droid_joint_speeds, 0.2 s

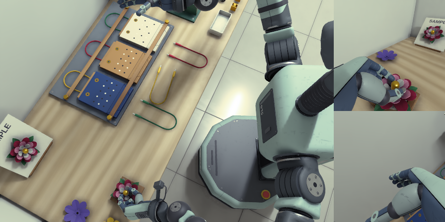R joints 152 55 72 116 59 25 74, 549 -213 361, 79 61 9, 60 -73 -32, 81, tips 13 -10 103, 18 89 104, 3 90 105, -11 90 102. L joints 114 70 68 120 38 30 3, 565 243 38, 47 -61 -64, -79 -61 -1, 11, tips 13 -22 104, 13 -55 105, 6 -38 53, -8 -36 47. Torso joints 536. Base. Camera 434 296 945, 1 -35 -94, -100 -3 0

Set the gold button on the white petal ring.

[0.00, 0.00, 0.00, 0.00, 0.00, 0.00, 0.00, 0.00, 0.000, 0.000, 0.000, 0.000, 0.000, 0.000, 0.000, 0.000, 0.000, 0.000, 0.000, 0.000, 0.16, -0.09, 0.04, 0.03, 0.28, 0.04, 0.08, 0.81, 0.004, -0.005, 0.004, 0.002, -0.006, 0.004, 0.000, 0.000, 0.005, 0.000, 0.005, 0.005, 0.000, 0.000, 0.000, 0.00]
